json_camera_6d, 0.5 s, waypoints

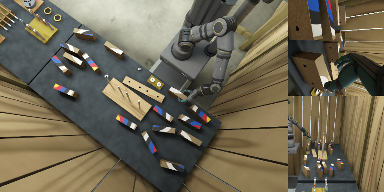R 245 -5 1190, -52 -22 82, -59 79 -16, 54, tips 13 6 105, 18 73 106, 3 72 105. Base. Camera 1296, 0 -19 -98
{"arm": {"position": [0.245, -0.005, 1.190], "rotation": [0.618, 0.565, 0.547, -0.588, 0.794, -0.156], "gripper": 0.054, "thumb": [0.013, 0.006, 0.105], "index": [0.018, 0.073, 0.106], "middle": [0.003, 0.072, 0.105]}, "base": [0.000, 0.000, 0.000]}

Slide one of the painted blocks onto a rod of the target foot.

{"arm": {"position": [0.245, -0.002, 1.213], "rotation": [0.617, 0.565, 0.548, -0.588, 0.794, -0.155], "gripper": 0.054, "thumb": [0.013, 0.006, 0.105], "index": [0.018, 0.073, 0.106], "middle": [0.003, 0.073, 0.105]}, "base": [0.000, 0.000, 0.000]}
